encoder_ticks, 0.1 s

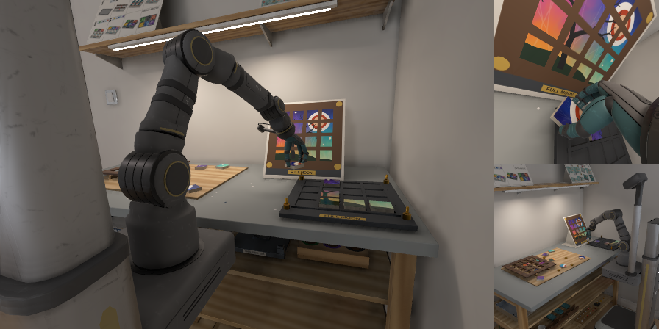R joints 6 21 -14 98 -13 27 29, 544 -177 82, 0 1 -100, 80 -60 -1, 43, tips 12 9 105, 18 65 105, 3 65 105. Torso joints 436. Base. Camera -298 -327 273, 91 36 -22, 35 -93 -6
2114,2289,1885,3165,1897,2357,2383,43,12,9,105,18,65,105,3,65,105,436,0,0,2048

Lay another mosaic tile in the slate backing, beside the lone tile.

2086,2375,1763,3062,1862,2447,2588,29,13,22,104,18,56,104,3,59,104,436,0,0,2048
